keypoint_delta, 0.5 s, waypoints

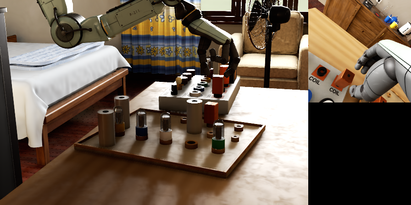R 185 297 1341, 3 100 -1, 95 -3 -30, 42, tips 19 26 149, 31 86 150, 8 87 150, -13 49 77. Camera 433, -1 28 96, 100 2 0

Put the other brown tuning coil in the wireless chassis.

R469517360503498509487501493t500500500i500499500m501500500r500499502
